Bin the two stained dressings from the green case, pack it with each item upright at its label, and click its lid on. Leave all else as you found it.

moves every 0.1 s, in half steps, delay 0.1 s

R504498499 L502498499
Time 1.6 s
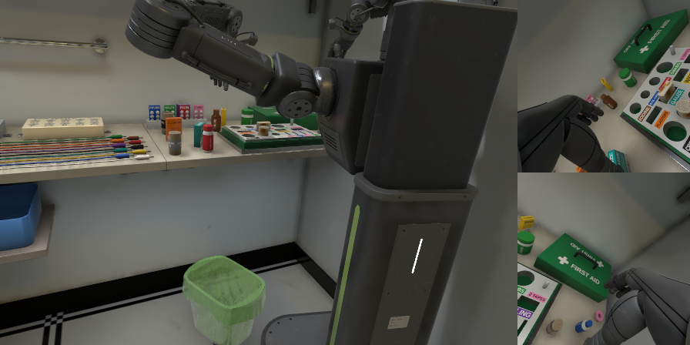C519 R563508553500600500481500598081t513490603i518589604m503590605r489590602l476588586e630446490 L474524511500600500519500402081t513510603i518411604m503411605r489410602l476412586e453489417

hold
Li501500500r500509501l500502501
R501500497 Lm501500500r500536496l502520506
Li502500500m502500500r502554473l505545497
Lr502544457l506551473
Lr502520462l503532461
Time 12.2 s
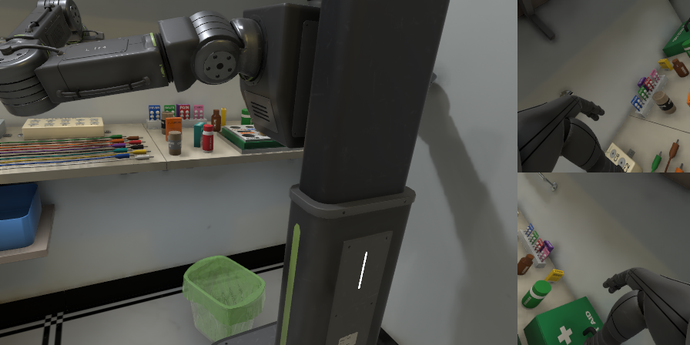C519 R532513577474594522427466559081t513489603i520589604m505590605r491534556l482533550e618511517 L389519497500594534502534406081t513511603i520411604m505411605r491466556l482467550e405515393

R502448499e498450501 L501448497e501452502
R501448497e498448501 L501448497e501450502
R501444497e498446501 L501444497e499448503
R501448497e498450501 L501448497e499450503
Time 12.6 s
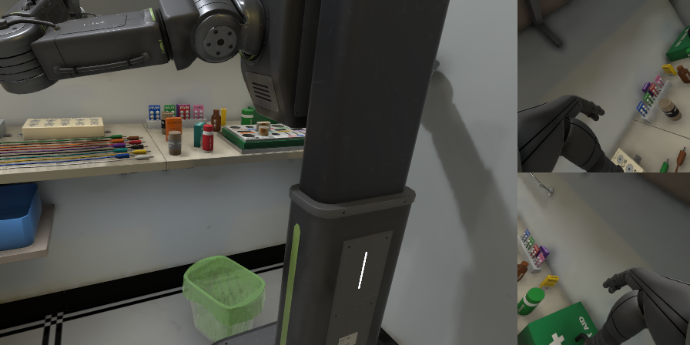C519 R532504577474594522427466559081t513489603i520589604m505590605r491534556l482533550e618502517 L389510496500594534502534406081t513511603i520411604m505411605r491466556l482467550e405506393

R502450499e498452501 L501448497e499452503
R502454499e498454501 L502452499e501454502
R501454497e500452500 L502454499e501452502
R501460497e501452497 L504462499e502454499
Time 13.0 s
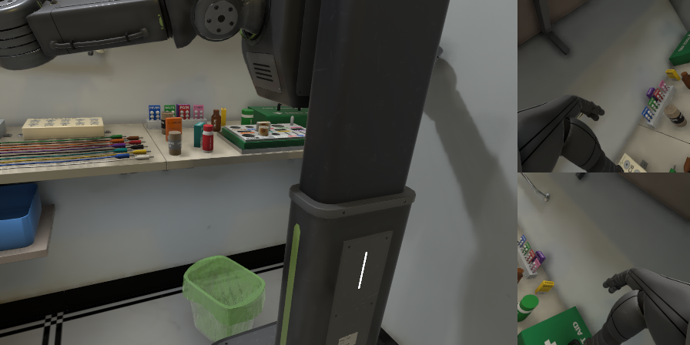C519 R532495577474594522427466559081t513489603i520589604m505590605r491534556l482533550e618493517 L389501497500594534502534406081t513511603i520411604m505411605r491466556l482467550e405497393

R501472497e502464499 L503472497e502466499
hold
L501494497
hold
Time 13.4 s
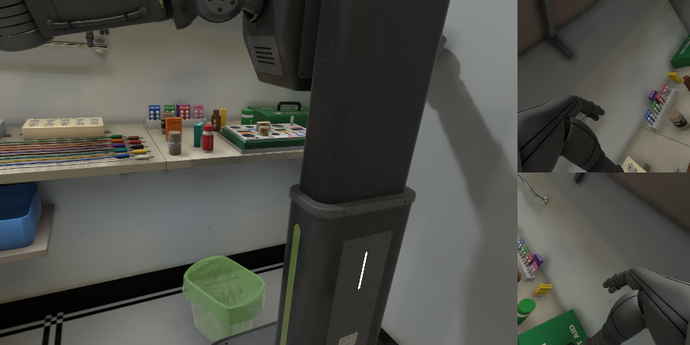C519 R532491577474594522427466559081t513489603i520589604m505590605r491534556l482533550e618486516 L389497496500594534502534406081t513511603i520411604m505411605r491466556l482467550e405490392

hold
hold
hold
Re491512504
Re481532505
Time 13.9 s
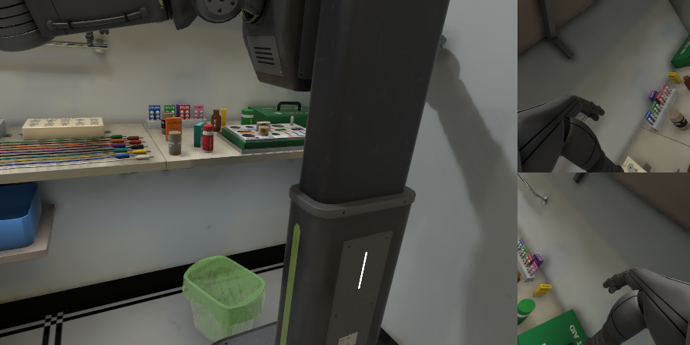C519 R532491577474594522427466559081t513489603i520589604m505590605r491534556l482533550e618487516 L389497496500594534502534406081t513511603i520411604m505411605r491466556l482467550e405490393

Re469552508
R502498499e459560509
Re452566508
Re451562506
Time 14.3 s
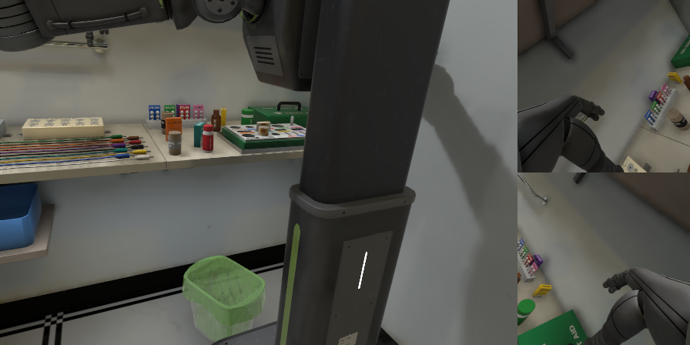C519 R532490577473594521427466559081t513489603i520589604m505590605r491534556l482533550e614494517 L389497497500594534502534406081t513511603i520411604m505411605r491466556l482467550e405490393

hold
hold
hold
hold
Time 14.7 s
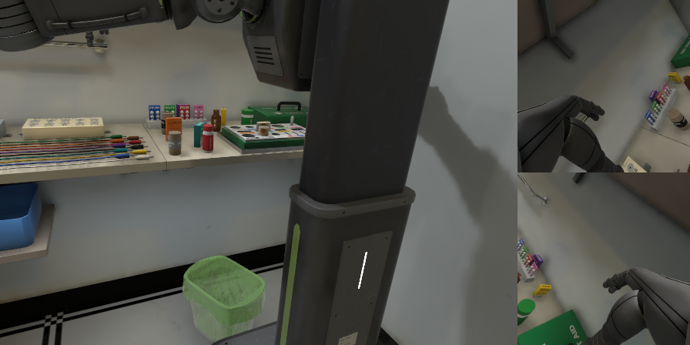C519 R532491577473594521427466559081t513489603i520589604m505590605r491534556l482533550e608502517 L389497497500594534502534406081t513511603i520411604m505411605r491466556l482467550e405490393

Rt500504501i500493501m500496500 L527510504499506503500t500496501i500507501m500504500
R502500499t500510501i500487501m500490500 L555522509498514505500t500490501i500508501m500510500
Rt500511501i500486501m500488500 L586534516497522510500t500489501m500512500
Rt500513500i500489500m500488500 L602540521496526512500t500494500i500505500m500505500
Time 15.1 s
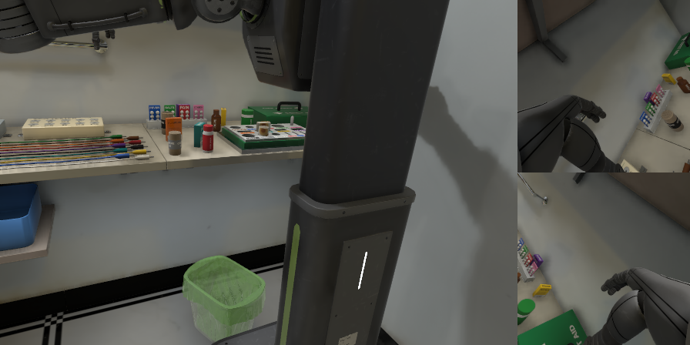C519 R532491577474594522427466559072t513496605i520579606m505583605r491534556l482533550e608502518 L394499498499594533496533406074t513504605i520418605m505417605r491466556l482467550e406491393

Rt500512500i500495500m500488500e503494501 L614544523496528512500t500496500i500505500m500504500
Rt500505500i500496500m500495500 L616546522495530510500t500490501i500506501m500505500r500500499l501500499
R501498497t500505500i500496500m500495500 L617546521495532510500t500498500i500501500m500502500r500500499
Rt500505500i500498500m500498500 L618546523495532510500i500500499r500499500
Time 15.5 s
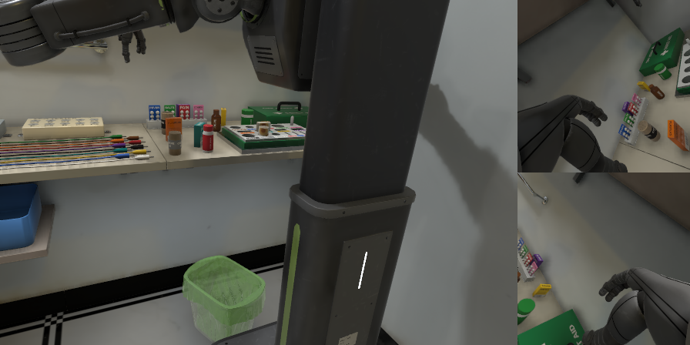C519 R532491577474594522427466559051t513507605i520571606m505571605r491534556l482533550e609501517 L414508502498595531478530407058t513495605i520424606m505424605r492466555l482467550e406496396

Rt501519497i499492499m500491498r500500498l500500499 L618546523495530510500i500499499m500499500r500500501
Rt500502500i500498500m500498500r500500499l500500501 L618546523496530512500l500500501
Rt500497500i501500500l500500501 L617546521496530512500
Ri501503500r500500501l500500501 L617546521496530512500
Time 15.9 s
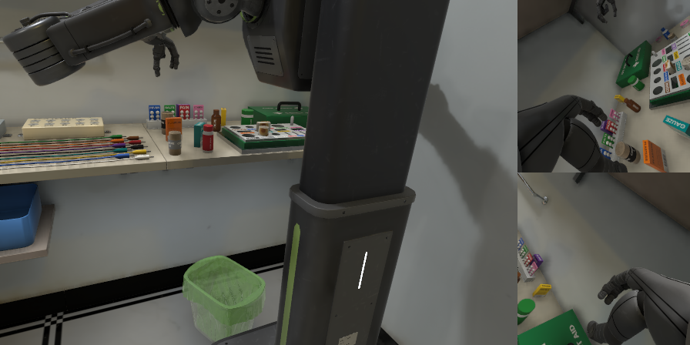C519 R532491577474594522427466559036t513517604i519565605m505566605r491534555l482533550e609501517 L435516507496596528459524412061t513497604i520424605m505424605r492466556l482467550e408504405

L616546522495530510500
L616546522495530510500
Rt500499500 L616546522495532510500
L616546522496532512500
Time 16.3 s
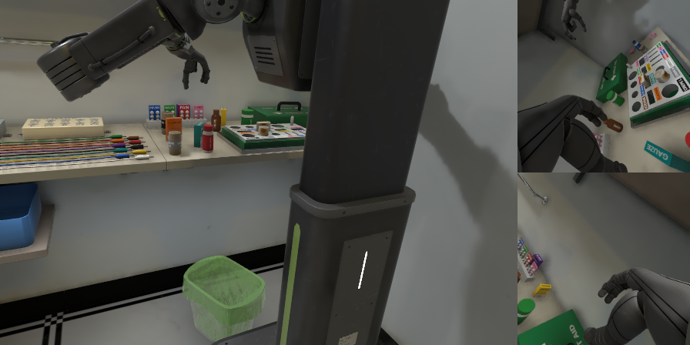C519 R532491577474594522427466559044t513511604i520568605m505568605r492534556l482533550e609501517 L455525511494596526442518421061t513497604i520424605m505424605r492466556l482467550e413512418

L616546522496530512500
L616546522495530510500
L617546521495530510500e548518580
L617546521495530510500e546506581
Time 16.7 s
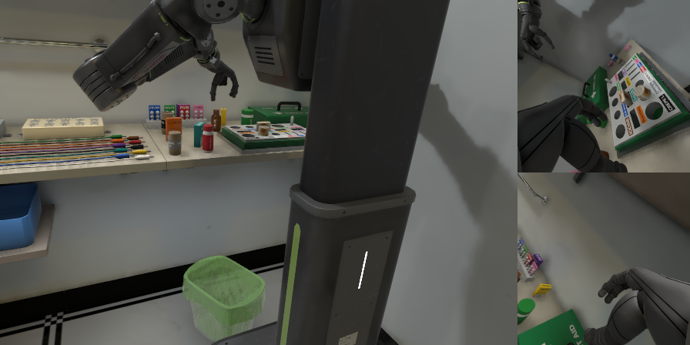C519 R532491577474594522427466559044t513511604i520568605m505568605r492534556l482533550e609501517 L476534516492597524426511433061t513497604i520424605m505424605r492466556l482467550e421519431

L616546522496530512500e552504581
L613546521496530512500
L606542519497528510500
L592536516497524508500
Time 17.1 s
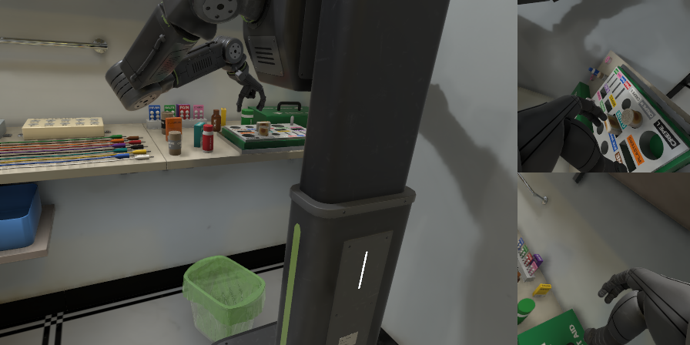C519 R532491577474594521427466559044t513511604i520568605m505568605r492534556l482533550e609501517 L496542520489597523415503448061t513497604i520424605m505424605r492466556l482467550e430520446

L559522509498516505500
L527510503
hold
L499498498502500499500
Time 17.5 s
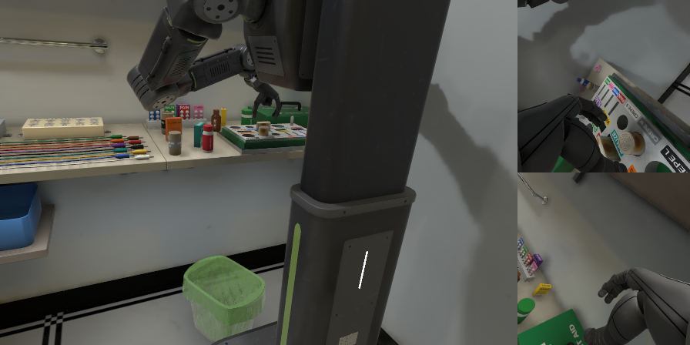C519 R532491577474594521427466559044t513511604i520568605m505568605r492534556l482533550e609501517 L506547522488597523410499456061t513497604i520424605m505424605r492466556l482467550e439521453

hold
hold
hold
hold
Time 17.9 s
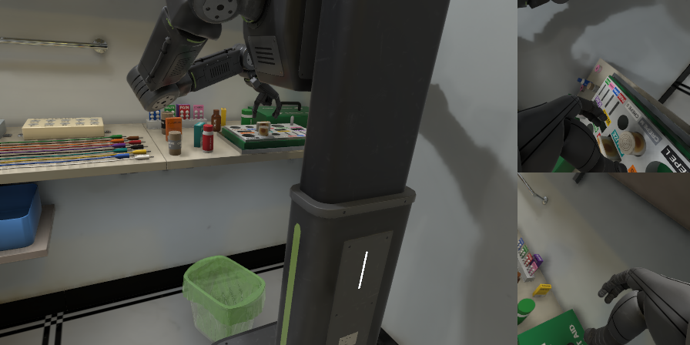C519 R532491577474594521427466559044t513511604i520568605m505568605r492534556l482533550e609501517 L506546522488597523410500456061t513497604i520424605m505424605r492466556l482467550e439521453

L498498494
R498498494
hold
hold
hold
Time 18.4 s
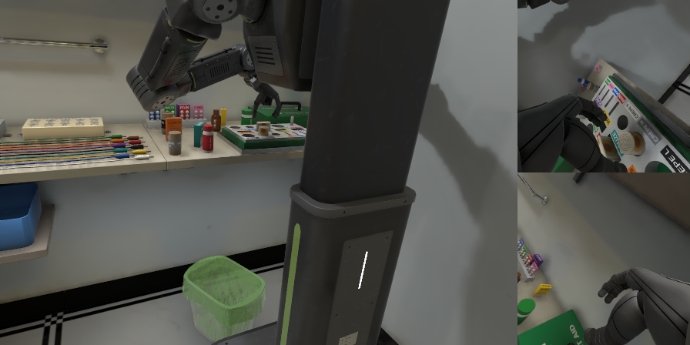C519 R532491577474594521427466559044t513511604i520568605m505568605r492534556l482533550e609501517 L506546522488597523410500456061t513497604i520424605m505424605r492466556l482467550e438522453

L499522498t500497500i500504500m500503500
L499546498t500491500i500510500m500508500
L499562498t500488500i500514500m500512500
L497560499t500488500i500513500m500512500
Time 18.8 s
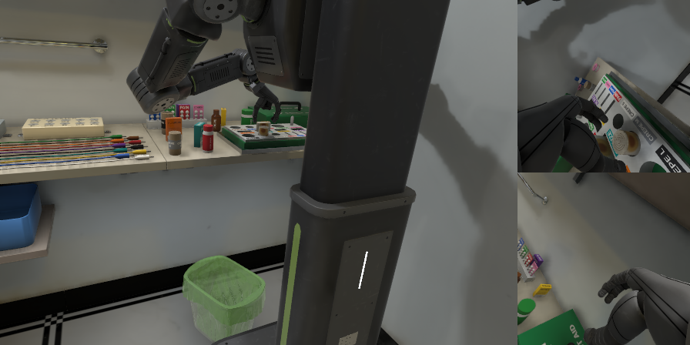C519 R532491577474594521427466559044t513511604i520568605m505568605r492534556l482533550e609501517 L506551522488597523410500456050t513492605i520430605m505429605r492466556l482467550e439523452

L499542498t500489500i500507500m500511500
L499520498t500495500i500504500m500505500
Lt500497500i500503500m500504500
Lt500500499i500500501r500500499
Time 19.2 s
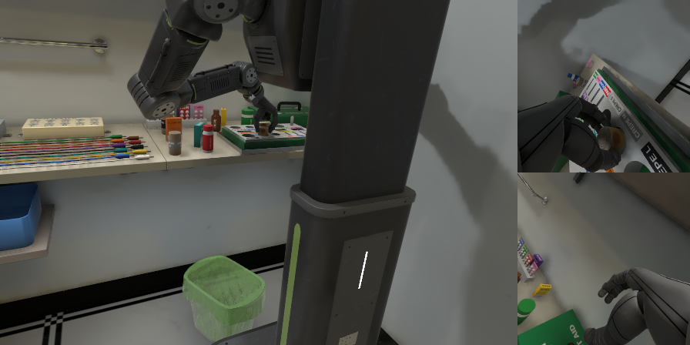C519 R532491577474594521427466559044t513511604i520568605m505568605r492534556l482533550e609501517 L506558522488597523410500456029t513481605i520440605m505440605r492466556l482467550e440525450

Lt500495499i500502500m500504499l500500499
Lt500490498i500505499m500506498r500500497l500500498
Lt501488498i499506499m500506498
Li499505499m500505499l501500498
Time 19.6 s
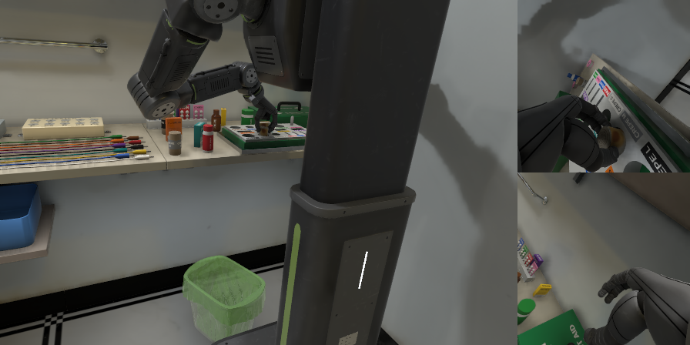C519 R532491577474594521427466559044t513511604i520568605m505568605r492534556l482533550e609501517 L506558522488597523410500456019t513476603i520444605m505445604r492466554l482467549e440526450

Lt500495499r500500498l501500498
Lt500499500i500502500m500502500r500500498
Lt499500500r500500498l500500498
L499494498t500501500m500501500r500499498l500500498
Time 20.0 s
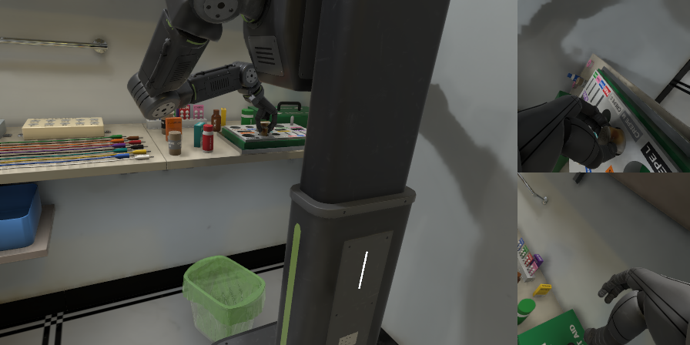C519 R532491577474594521427466559044t513511604i520568605m505568605r492534556l482533550e609501517 L506558522488597523410500456014t513473603i519446605m505447604r492467552l483467547e440526450

L499474498t500501501l500499499
R496502495 L499450496t500501501i501500500m500500501r500499500
R486516480495504504500e512498493 L495438481499496496500r500500501l500500501
R474538461490506506500e520502486 L491436461498492494500m500501500r500500502l500501502
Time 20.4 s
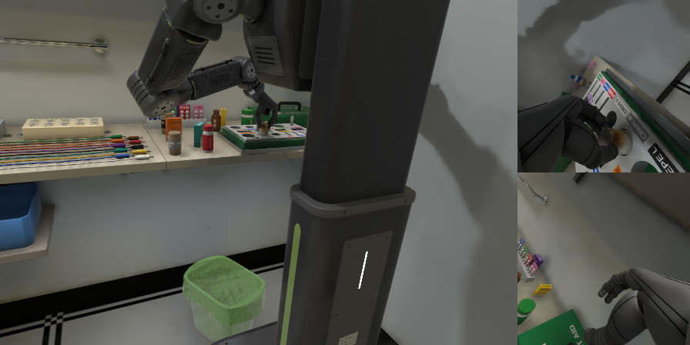C519 R532491577473594521427466559044t513511604i520568605m505568605r492534556l482533550e609501517 L506553522488597523410500456016t513475604i520446605m505447605r492466551l482466546e439524451

R462560440485510510500 L483450427496484491500i500501500r500500502e452484469
R452574424479512512500 L477468400494476490500r500500502l500500502e442492443
R447582418478514515500 L469500386492468486500m500501500
R444584416476516516500 L467530386492462484500
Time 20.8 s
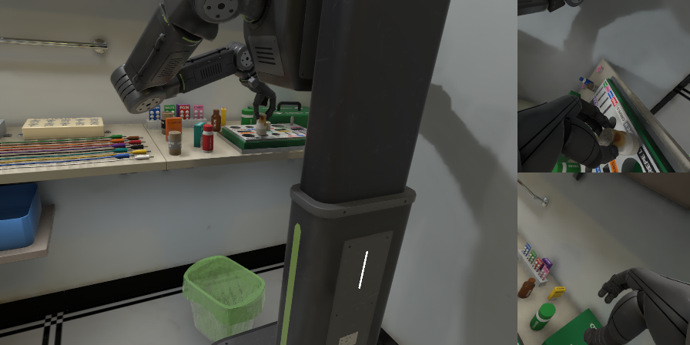C519 R525502566469594514433468567044t513511604i520568605m505568605r492534556l482533550e612504514 L503545509491598520416504446016t513476605i520446605m505448605r492466553l482467548e432522446

R444586416476516516500 L468562399492460486500r500500501
R445586418475514514500 L470582411491458486500
R448588419475514512500 L474598426491460488500e506538376
R450592425474516510500 L478608436494462490500e517534382
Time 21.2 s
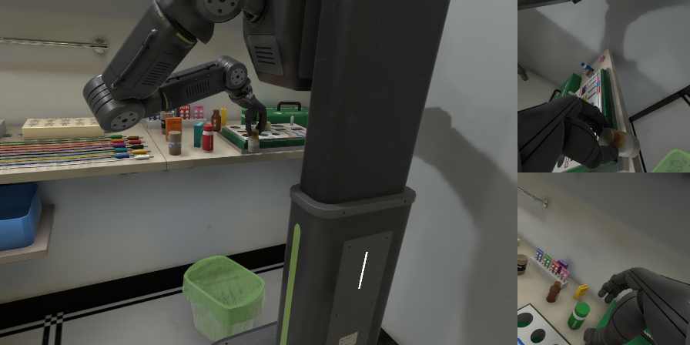C519 R515518551461592503443473578044t513511604i520568605m505568605r492534556l482533550e610514508 L498556492496599514432508427016t513476605i520447605m505448605r492466554l482466548e427528425

R458602435471516503500 L480614443495462491500l501501501
R465608447467516498500 L483618449495462493500
R476604466467514491500 L487620454495462493500
R486592480470512488500 L489620455498462494500
